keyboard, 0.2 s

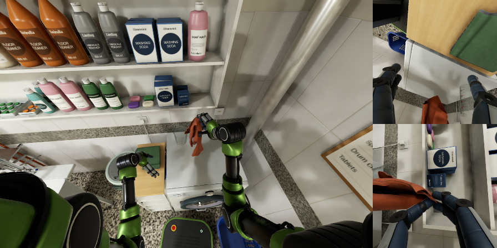R 74 473 469, -45 17 88, -8 -98 16, 0, tips 0 -9 143, 12 3 146, -12 2 145. L -216 790 343, 45 89 4, -39 15 91, 126, tips 0 75 145, 12 -73 146, -12 -74 147. Base. Head 5 48. Camera 1822, 0 75 67, 100 0 0

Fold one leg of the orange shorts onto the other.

-
